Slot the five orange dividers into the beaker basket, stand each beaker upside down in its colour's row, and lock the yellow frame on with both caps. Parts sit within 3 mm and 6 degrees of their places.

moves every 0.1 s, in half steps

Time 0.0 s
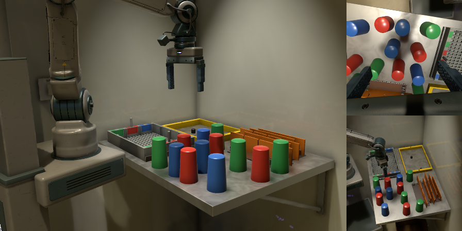C512 R508537515500600500426500567110e426459490

hold
B497500500
B488500500
B476500500
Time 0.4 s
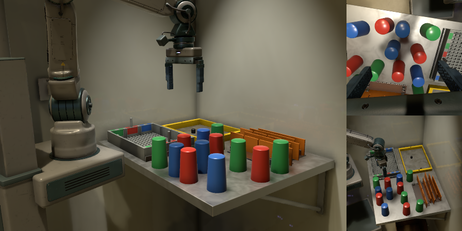C512 R507537513500600500426500567110e424459488

B464500500
B453500500
B445500500
B439500500
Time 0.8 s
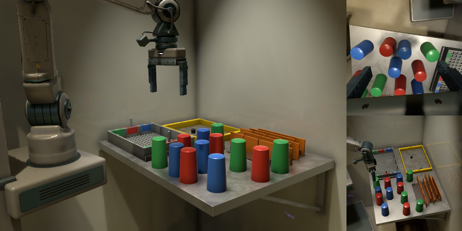C512 R492537497500600500426500567110e412459475

B435500501
B433500501
B434500501
B438500500
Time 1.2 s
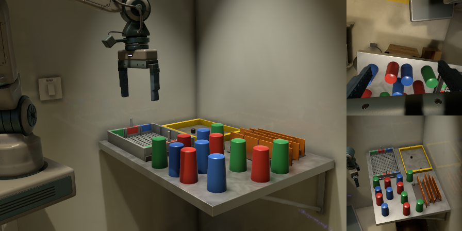C512 R473537476500600500425500567110e393459454

B443500500
B451500500
B460500500
B471500500
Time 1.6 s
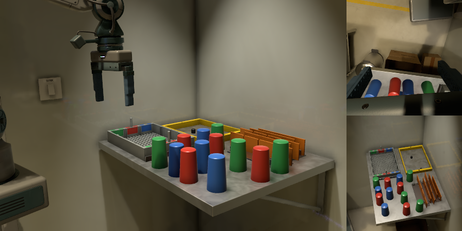C512 R460537461500600500425500567110e378459438

B482500500
B493500498
B500500486
B502500468
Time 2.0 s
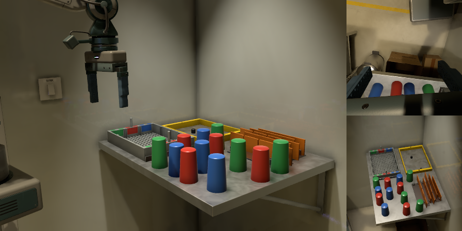C512 R458537457500600500427500568110e375459434

R501500498 B501500449
B499500440
R500500497 B499500439
B500500447
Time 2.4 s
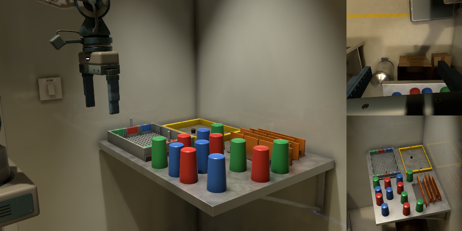C512 R457537439500600500440500580110e372459431

B500500462
R500500503 B500500482
B504500497
B514500503
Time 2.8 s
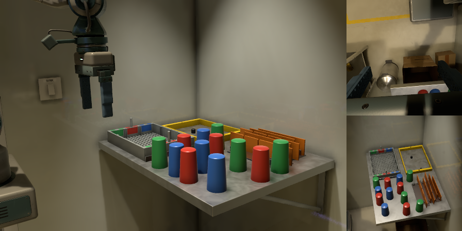C512 R456537435501600500444500583110e370459430

B526500503
B538500501
B547500500
B555500500
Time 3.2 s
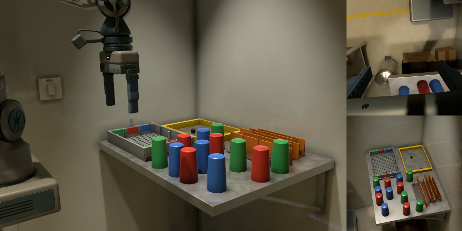C512 R471537445500600500444500583110e382459438

B561500499
B565500499
B566500499
B566500499
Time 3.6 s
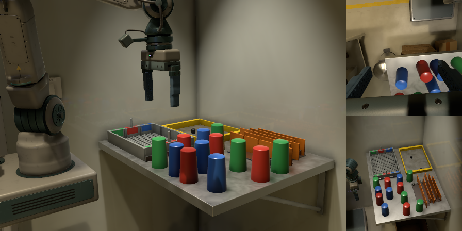C512 R494537460500600500444500583110e405459454

B563500499
B558500500
B551500500
B542500500
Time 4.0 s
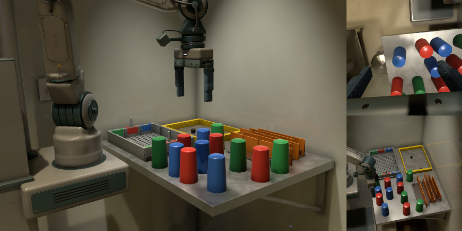C512 R514537474500600500444500583110e426459468

B532500500
B521500500
hold
hold
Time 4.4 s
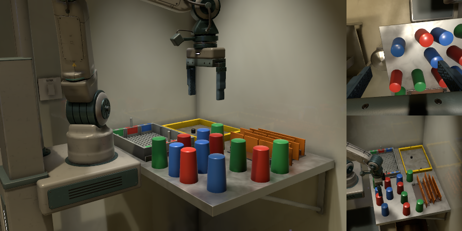C512 R520537478500600500444500583110e434459473

hold
hold
hold
hold
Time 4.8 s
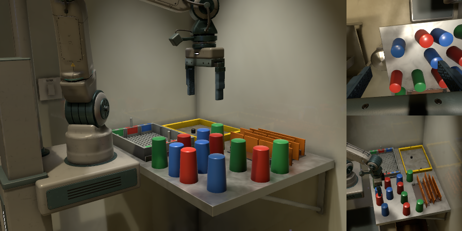C512 R520537477500600500444500583110e434459473

hold
R502498514500494500460
R505498529500488500460
R507496549500480500460
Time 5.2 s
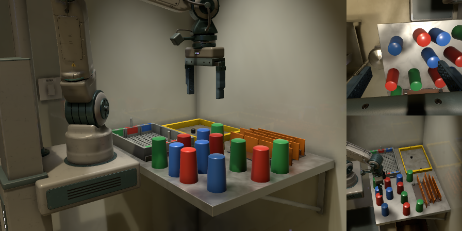C512 R520537481500600500439500579110e434459473

R509494566500472500500
R510494577500468500500
R510494583500466500500
R510494583500466500460
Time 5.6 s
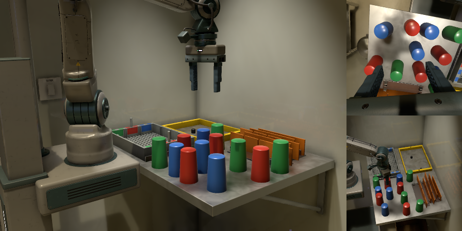C512 R523536498500600500422501562070e438458475

R512492581500466500460
R512492581500466500460
R512492581501466498489e534502512
R510494580501468498500e537502509
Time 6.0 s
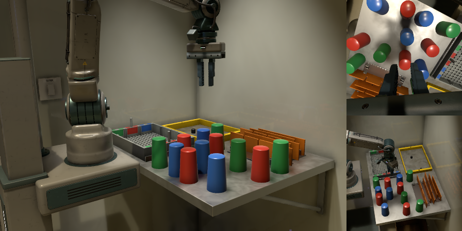C512 R525534516501600500409501541020e445458479

R509494572502470501500e537502512
R507494555502478501500
R506496538500486500500
R502498517501492498500
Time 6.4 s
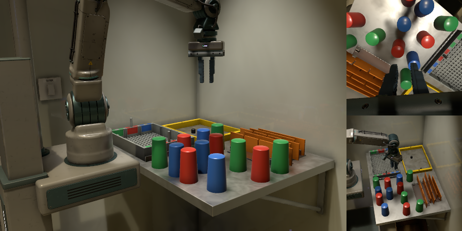C512 R526533526500600500404500527020e451458482

hold
R500500500500500500500
hold
R500500500
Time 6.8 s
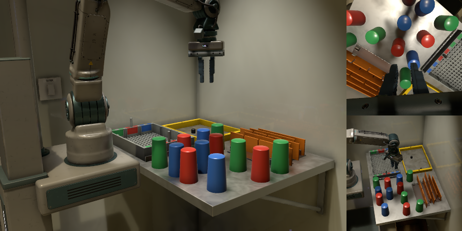C512 R526533527500600500404500526020e451458482

R501498498
R503486500500494500500
R509474505500486500500
R526468516500476500500
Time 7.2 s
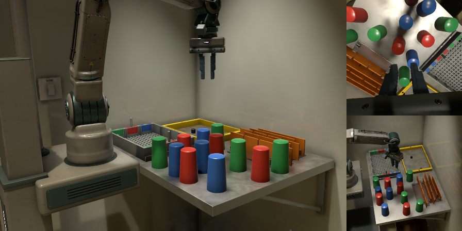C512 R528529527501600500402501520020e452459481

R544466525500468500500
R558474534500462500500
R564484536500460500500
R567492538500462500500
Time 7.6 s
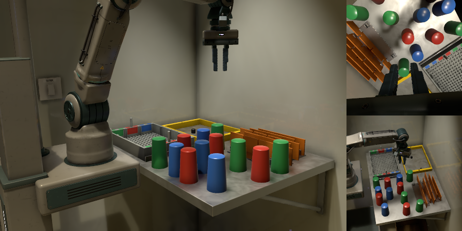C512 R540524534500600500400500492020e467464480

R568496539501462498500
R567504538501462498500
R565512537500460500500
R562526534500460500500
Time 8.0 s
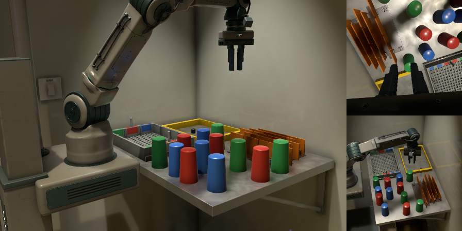C512 R554526543499600500407500463020e486474483

R555542531500462497500
R544560525500468497500
R537574522501474498500
R532592518500484500500
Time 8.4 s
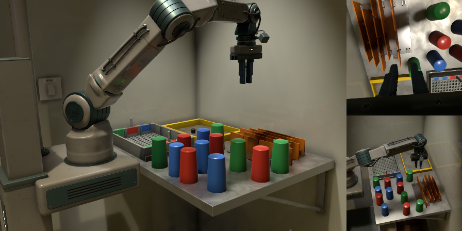C512 R563540548500600500417500444020e498484486

R526604513
R515608510e527534498
R509602505
R503580503
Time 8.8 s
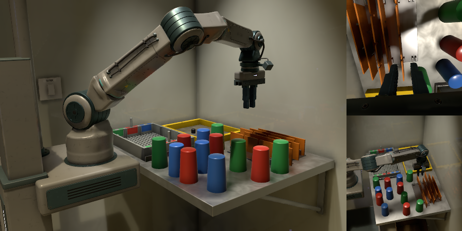C512 R566563550500600500418500443020e505492486

R502554501
R500526500
hold
hold
hold
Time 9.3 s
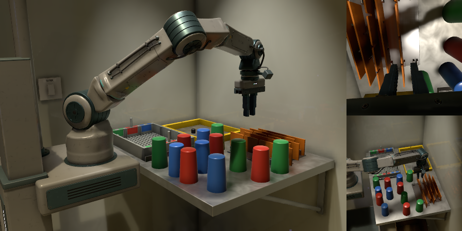C512 R567568550500600500418500443020e507495485

hold
R505512494
R513526487
R522546479
R527560476
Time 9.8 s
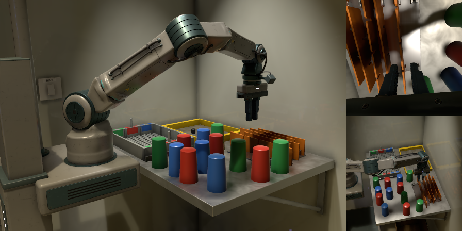C512 R569573548500600500418500443020e509498484

R527568476
R525570479
R514564488
R504554495
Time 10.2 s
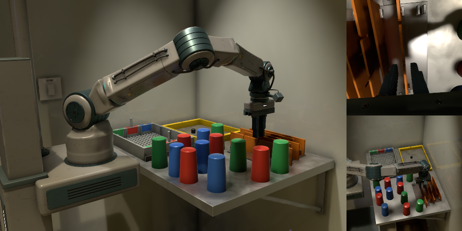C512 R574588543500600500418500443020e513506482

R500540500
R500530500
R500516500
R500506500
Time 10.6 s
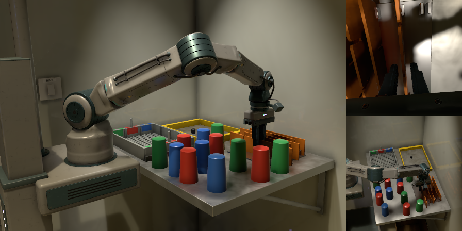C512 R574594543500600500418500443020e515509482

hold
R500500500500500500480
hold
hold
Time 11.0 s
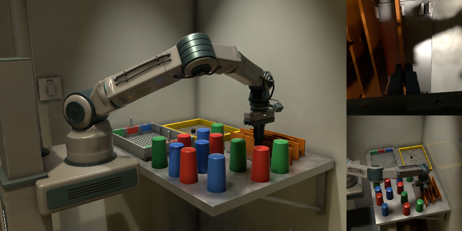C512 R574595543500600500418500443003e515509482

hold
R500496500
R500484500
R500466500
R498440499
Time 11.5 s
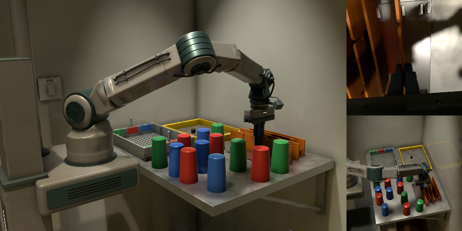C512 R574591543500600500418500443003e514508482

R497418500e479458504
R487406507e474450507
R472410516
R445430530
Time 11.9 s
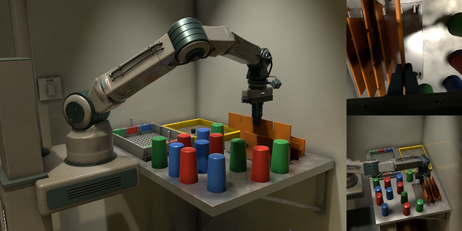C512 R571573545500600500418500443003e509498483

R421452541500500503500
R407470549499500504500
R403482550498500506500
R403492550498500506500
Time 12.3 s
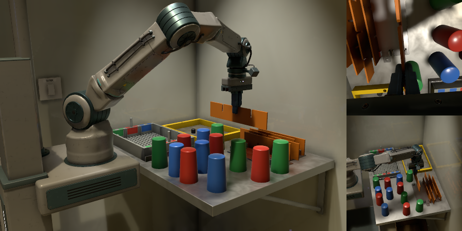C512 R553565554498600499418498443003e502489484

R402498552498500506500
R402500552498500506500e480470525
R402500552498500506500e479470527
R403500550499500504500e480474528
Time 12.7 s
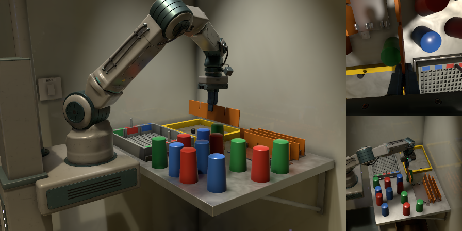C512 R532565565495600497418494443003e498482490

R403500550501500506500e485478529
R400498551499500507500
R402498552498500506500
R403500550498500506500
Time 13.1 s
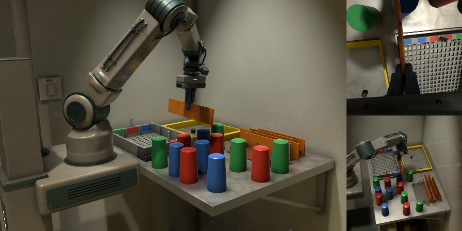C512 R510565576491600497418491443003e495478497

R403504550
R403512550499500504500
R404520549498500506500
R415536545
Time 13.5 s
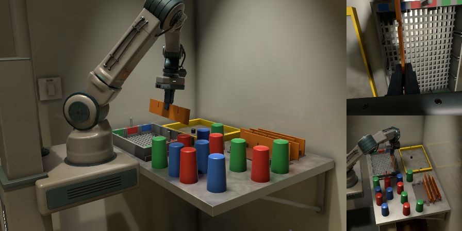C512 R489567587488599495419487443003e493476507

R430550536
R457550525
R484542510
R497524500
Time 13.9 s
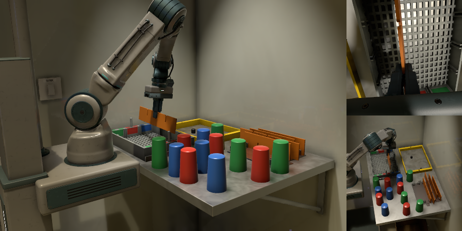C512 R479577592487599495419486443003e495478517

hold
hold
hold
R500514500
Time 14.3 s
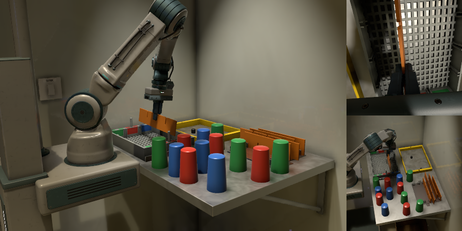C512 R479579592487599495419487443003e496479517

R498526499
R503522503500498500500
R509508505500496500500
R508504496502496501500
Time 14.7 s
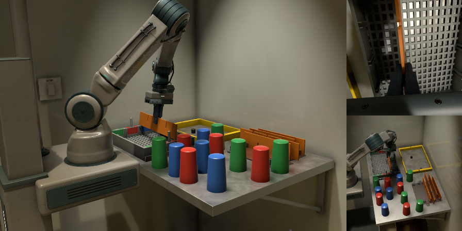C512 R480582592487599494419486443003e498481519

R506504489
R503506490500496497500
R502508491497500497500
R505508497497504497500
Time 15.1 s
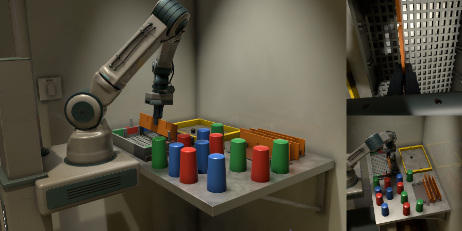C512 R480583592488599494420486442003e498481519

R508506499500508497500
R500504500507504485500
R491506498514500476500e446454503
R490502500511498480500
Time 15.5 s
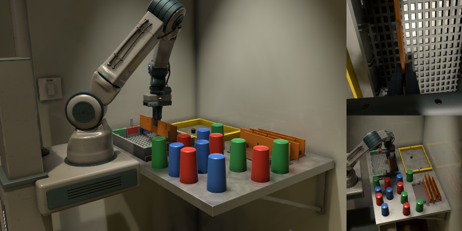C512 R479585591497600499418497444003e492476519

R494498501503498493500
hold
hold
R500512500
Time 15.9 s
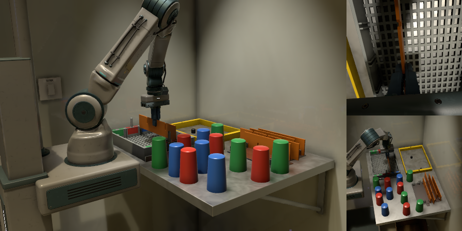C512 R479584592500600500418500443003e490474520

R500524500
R500534500
R500536500
R500528500
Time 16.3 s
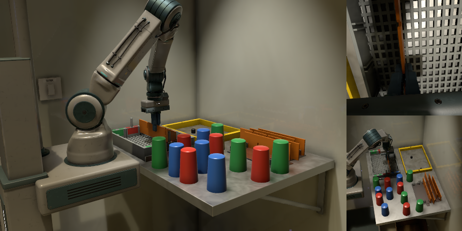C512 R479591591500600500418500443003e492477523

R500518500
R500508500
hold
hold
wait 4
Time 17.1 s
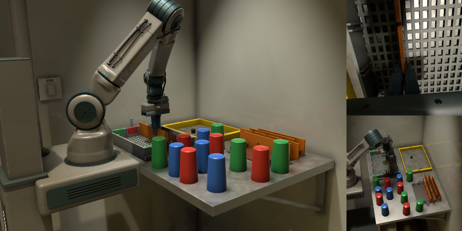C512 R479593591500600500418500443003e493478524

R500500500500500500512
hold
hold
hold
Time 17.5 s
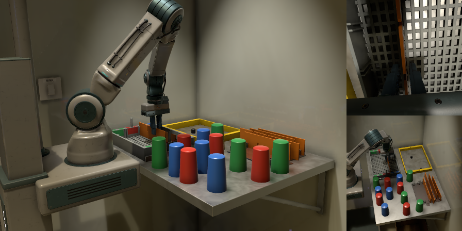C512 R479593592500600500418500443015e493478524

R500498500
R500484500
R500464500
R510436498
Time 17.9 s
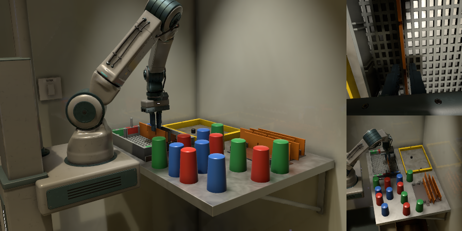C512 R479588592500600500418500443015e492477522

R523414493
R548416485
R577430477
R597452472500502500500
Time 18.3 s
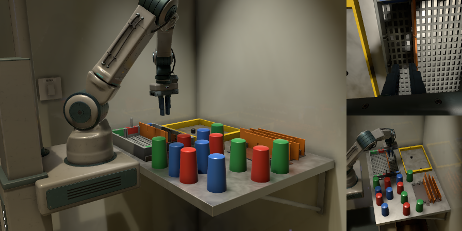C512 R491571588500600501418500443015e489473510

R606470470
R609482470e523518465
R610490468e525522472
R610496468500502500500e528528474
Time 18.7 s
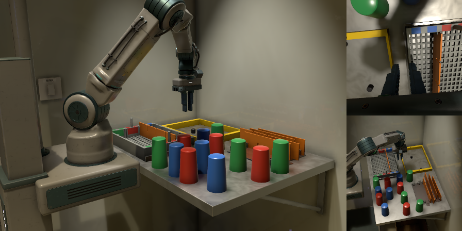C512 R515568582500600500417500444015e494476502

R610500468e532532479
R609500470
R609500470
R609500470
